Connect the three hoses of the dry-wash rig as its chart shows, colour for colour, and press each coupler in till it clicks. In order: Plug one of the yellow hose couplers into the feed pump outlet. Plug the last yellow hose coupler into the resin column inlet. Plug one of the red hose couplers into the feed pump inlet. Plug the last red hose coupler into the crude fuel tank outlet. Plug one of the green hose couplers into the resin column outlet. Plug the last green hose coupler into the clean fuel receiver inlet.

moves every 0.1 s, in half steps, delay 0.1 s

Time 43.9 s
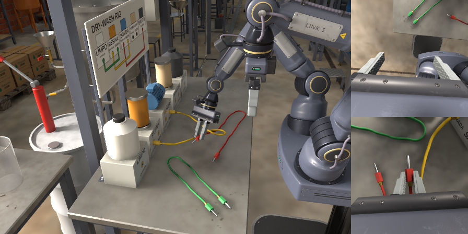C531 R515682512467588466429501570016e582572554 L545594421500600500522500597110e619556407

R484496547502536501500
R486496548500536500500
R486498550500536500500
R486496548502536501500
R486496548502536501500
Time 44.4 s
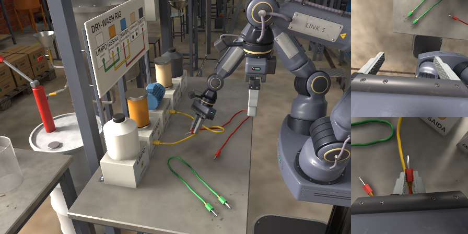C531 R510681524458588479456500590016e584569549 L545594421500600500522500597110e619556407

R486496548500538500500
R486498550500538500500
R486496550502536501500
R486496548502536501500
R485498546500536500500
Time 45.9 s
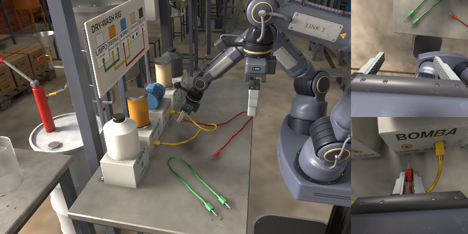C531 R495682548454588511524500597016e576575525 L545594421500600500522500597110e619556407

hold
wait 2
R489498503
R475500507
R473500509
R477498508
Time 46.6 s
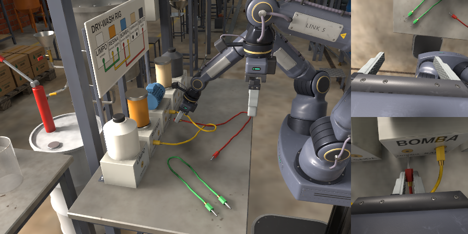C531 R491682549454588511524500597016e573578526 L545594421500600500522500597110e619556407

R479498507
R477498508
R473498509
R470498510
R470498510
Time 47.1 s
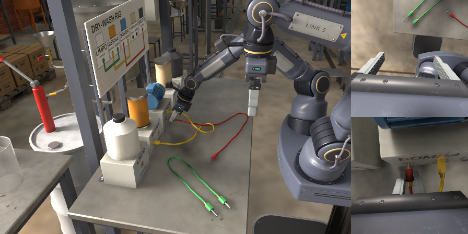C531 R485682551455589511524500597016e570582527 L545594421500600500523500597110e619556407

R468498511
R476498510
R486498506
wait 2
R493498504501502504515
R499498504501502504516
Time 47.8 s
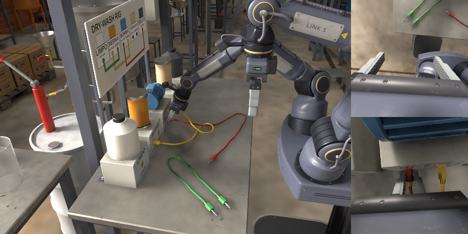C531 R483682551456589511524500597016e569583527 L545593421500600500522500597110e619556407

R499498502
hold
R499498502
hold
hold
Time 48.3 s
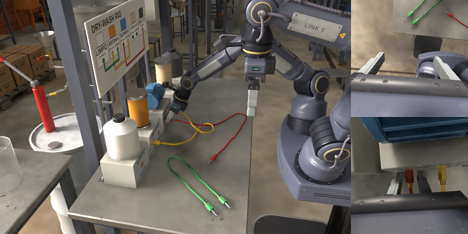C531 R482683551455589511525500597032e569583527 L545594421500600500522500597110e619556407

R504496501
R511482499
R518466495500498500500
R528460481500486500500
R534462470500474500500
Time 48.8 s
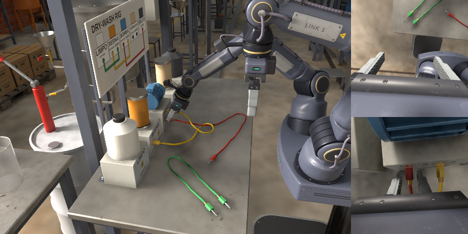C531 R484679551455588511524500597032e571580526 L545594421500600500522500597110e619556407

R533472464500466500500
R530482461500462500500
R531492457500460500500
R535494450500460500500
R541498443500460500500
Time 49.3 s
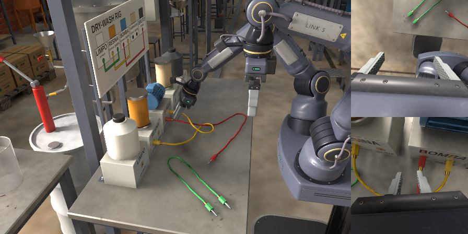C531 R493673540453588496491500600032e581570537 L545594421500600500522500597110e619556407

R547504437500460500500
R554508428498460499500
R557510427498462499500
R560514422500462500500
R564518416500460500500
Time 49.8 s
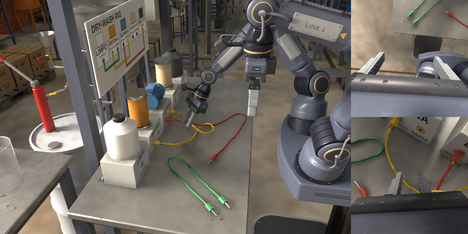C531 R505674524457588481459500591032e585567543 L545594421500600500522500597110e619556407

R566520415500460500500
R569520414498460499500
R567520411498462499500
R563520420500466500500
R551516438500472500500
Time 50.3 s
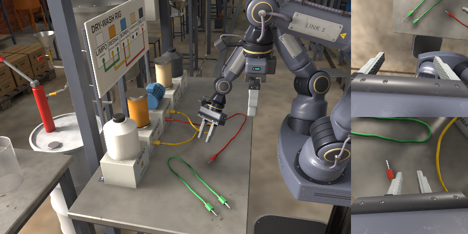C531 R522680501466588467429500571032e585567544 L545594421500600500522500597110e619556407

R536510456500480500500
R519504478
hold
hold
hold
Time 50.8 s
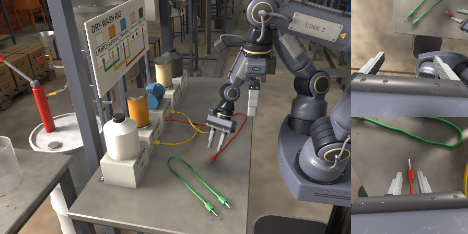C531 R530683491472588463420499560032e584568542 L545594421500600500522500597110e619556407

R500514500498500499500
R500530500
R502540501
R502540501
R502534501500500500500
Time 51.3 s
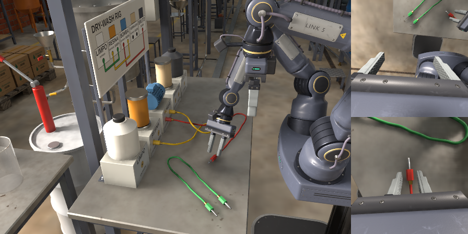C531 R529690491472588462420500560032e578573542 L545594421500600500522500597110e619556407

R502526501
R502514501
hold
hold
R502498501500500500468
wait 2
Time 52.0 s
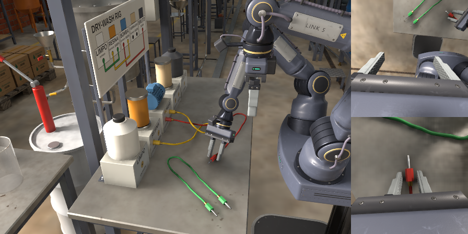C531 R529694491472588462420501560032e575576542 L545594421500600500522500597110e619556407

hold
hold
hold
R501496502
R501482502
R501468504500502500500
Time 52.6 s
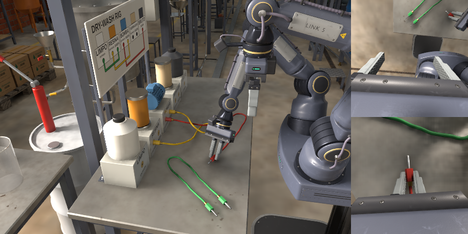C531 R529694491472588462420501560016e575576542 L545594421500600500522500597110e619556407

R501454513500510500500
R500450523500518500500
R502458523500520500500
R501472519500516500500
R501486511
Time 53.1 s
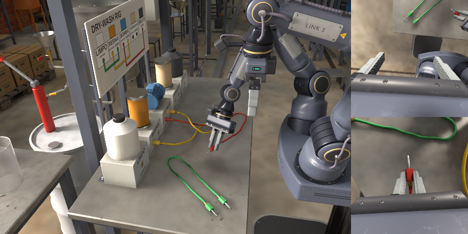C531 R529683495468588465427501569016e585567541 L545594421500600500522500597110e619556407

R501494504
hold
hold
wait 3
R503500518500504500500
R501500540500508500500
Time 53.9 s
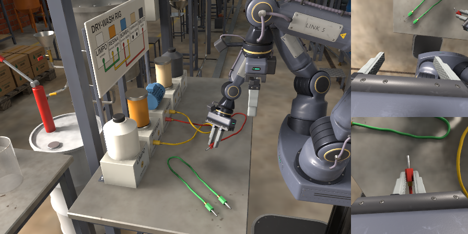C531 R529682496467588466429501570016e586566542 L545594421500600500522500597110e619556407

R501498567500512500500
R502496588500514500500
R502496601500516500500
R501498611502520501500e527496551
R501498613502520501500e528498548
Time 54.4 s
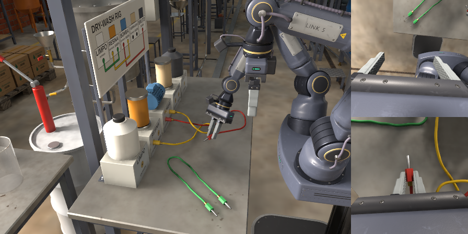C531 R529682514464588470437501577016e590566552 L545594421500600500522500597110e619556407

R502498609500520500500e529502550
R501498613500520500500e529504550
R501498611500518500500
R501496613502520501500
R501498613502520501500
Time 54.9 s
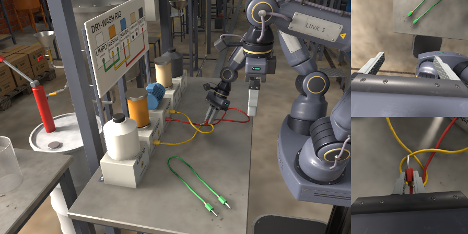C531 R528681546459588477453501588016e599567568 L545594421500600500522500597110e619556407

R501498611500520500500
R503498613500520500500
R503498613500520500500
R502498609502518501500
R501496611502520501500
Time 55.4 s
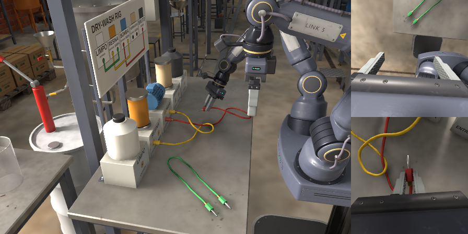C531 R528681576455588486470500595016e604569578 L545594421500600500522500597110e619556407

R501496611500520500500
R503498611500520500500
R502500609500518500500
R503498611502518501500e490520520
R503496611502520501500e488522519
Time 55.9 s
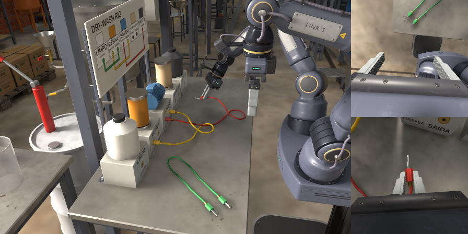C531 R528681605453588494487501599016e605574585 L545593421500600500522500597110e619556407

R502496607502520501500
R503498611500520500500
R501498611500520500500
R496498607500520500500
R483500587502522501500
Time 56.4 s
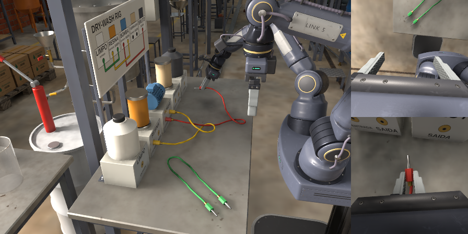C531 R528681634453588502506501600016e601583591 L545593421500600500522500597110e619556407

R470506566502526501500
R465506536502522501500
R470506516502518501500
R484502504
R496498501
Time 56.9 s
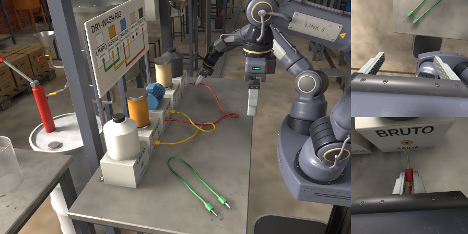C531 R520682647455588512524500597016e593589592 L545593421500600500522500597110e619556407

R502498501500500500500
R502498499
hold
hold
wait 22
R489498501
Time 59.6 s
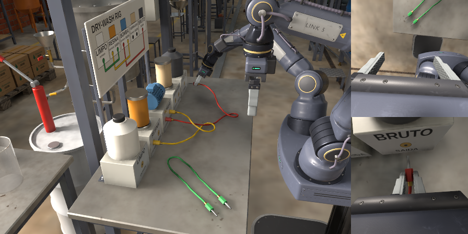C531 R520682647455588512525500597016e593589592 L545593421500600500522500597110e619556407

R477498502
R474498503
R478498504
R482498505
R482496505
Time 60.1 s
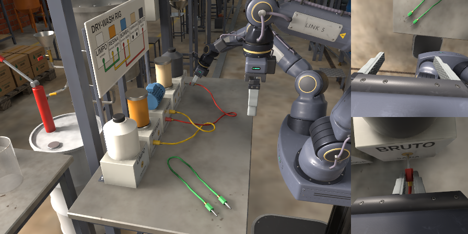C531 R515683648455588512525500597016e590593592 L545593421500600500522500597110e619556407

R480496505
R477498506
R477498508
R473498509
R473498509501500502500
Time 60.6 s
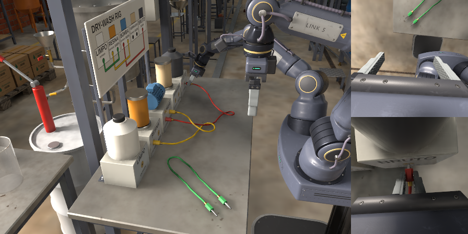C531 R509682649456589511524500597016e585598592 L545593421500600500523500597110e619556407

R471498508
R479498507
hold
hold
hold
R494498505503502505514 L496508501500494500460
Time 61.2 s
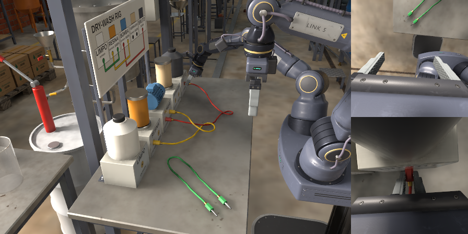C531 R507682650456589510524500597016e584601592 L545593421500600500523500597110e619556407

R501498502503502505516 L493518502501486502460
L489532503501478504460
R502496501501500502500 L489540503500470506500
R508482500 L486546504500464508460
R521464493 L486546504499462510460
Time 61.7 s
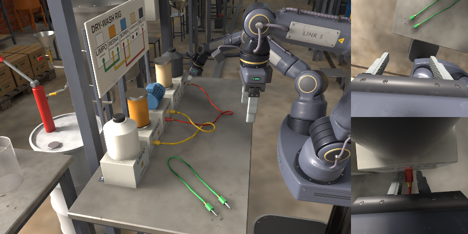C531 R508682650455588511524500597032e585598592 L542602422496600500500500600076e620556407

R536444475499500498500 L485548502499462510460
R548434456498500493500 L485550500500462508462
R556430441498500491500 L485550500500462508500
R563430433497500489500 L483550501500462508500
R566432430496500486500 L485550502498462508500
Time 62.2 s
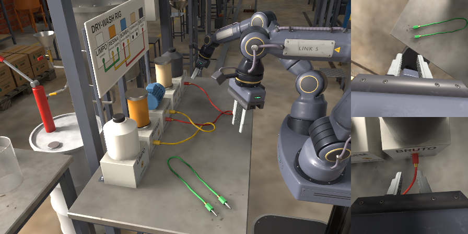C531 R520665639459591510524500597032e595579583 L537616423489599496465500594032e620556408

R567432428496500486500 L485550502498462508500
R567432428496500486500 L485550502495462509500
R567432428496498486500 L485548502496462507500
R567430428496498486500 L485548502496462507500
R566432430496500486500 L485548500496462507500
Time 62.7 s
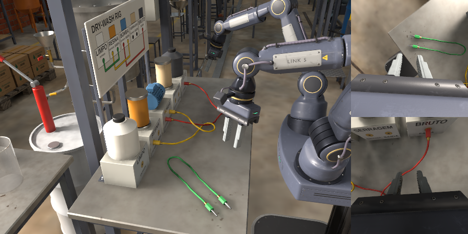C531 R537647620470595507523500597032e612562570 L533629424486598488435500576032e614556408

R566432430496500486500 L487550501494462507500
R567430428496500484500 L487550502494462507500
R569430428498500485500 L487550502494462505500
R569430428498500487500 L487550501494462505500
R566432430496500486500 L487550501493462504500
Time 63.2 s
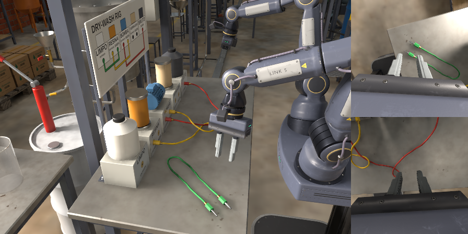C531 R553631604480598505524500597032e629556564 L529641424487597478415501552032e605556408

R567430428496500486500 L487550502493460504500
R566432430496500486500 L487548502493462504500
R567430428496498486500 L489548501493462504500
R564434431496498486500 L490548499493462502500
R559438438498500487500 L489548501491462502500
